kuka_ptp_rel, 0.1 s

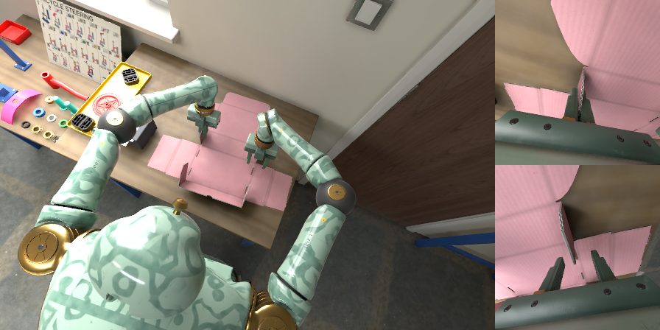R joints 116 19 -111 76 -97 100 -159, 562 -113 827, -24 -1 -97, 0 -100 1, 50. L joints 107 11 -105 51 150 -115 76, 607 120 813, -32 -1 -95, 1 -100 0, 2. Torso joints 182. Base. Camera 208 -102 1641, 38 2 -93, 30 -95 10

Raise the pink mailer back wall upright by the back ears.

L: PTP_REL {A1 0.47, A2 1.36, A3 0.11, A4 3.19, A5 -1.96, A6 2.20, A7 0.43}
L: GRIP(0.3)
